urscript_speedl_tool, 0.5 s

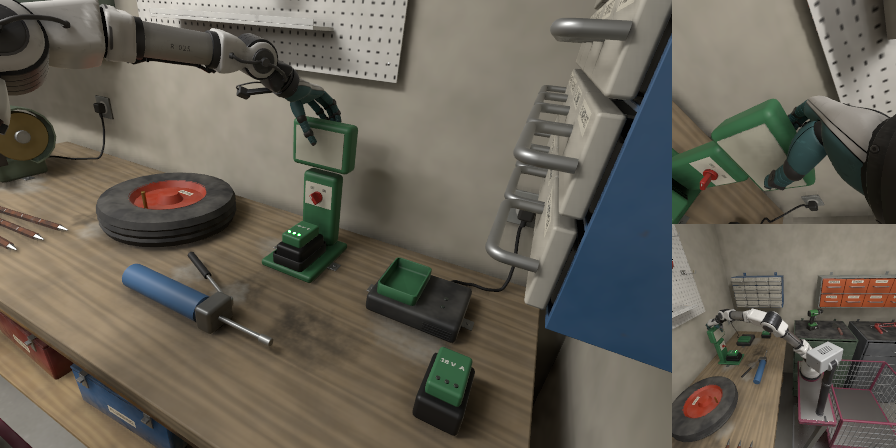R -21 223 899, 50 87 0, 36 -21 91, 83, tips 15 -2 124, 21 96 126, 4 96 125, -13 96 122. Camera 549, 3 47 88, 100 -7 0

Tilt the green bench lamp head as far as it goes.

speedl(in_tool([0.007, -0.002, 0.006, 0.00, 0.00, 0.00]), a=5)
rq_move(34)
set_thumb([0.000, 0.000, 0.000])
set_index([0.000, 0.001, -0.002])
set_middle([0.000, 0.000, 0.000])
set_ring([0.000, 0.000, 0.000])
